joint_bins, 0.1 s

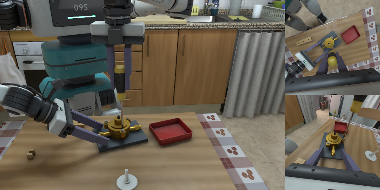R joints 70 56 -100 111 -68 25 -54, 415 -54 43, 13 79 -60, 99 -16 0, 76. L joints 95 9 -78 80 93 -103 -143, 465 -2 221, 0 0 -100, 58 81 0, 28. Torso joints 313. Base. Camera 1007 -244 484, -77 45 -45, 50 87 0

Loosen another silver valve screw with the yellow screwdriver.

128 128 128 128 128 128 128 152 127 128 127 130 126 129 121 0 128 128 128 128
